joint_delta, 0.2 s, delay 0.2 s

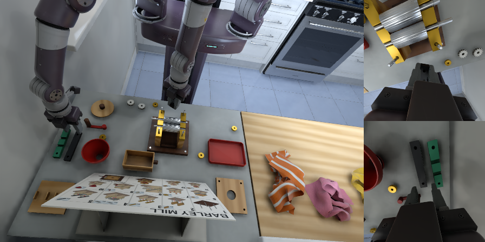R joints 30 58 30 61 -1 30 -29, 463 -423 53, 0 -1 -100, -1 -100 1, 37. L joints -42 52 4 117 5 6 8, 318 -50 108, 1 -2 -100, -50 -87 1, 21. Torso joints 775. Base. Camera 811 -82 716, -56 10 -83, -5 99 15

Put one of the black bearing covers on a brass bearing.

L596433450479483642563479 B500500500
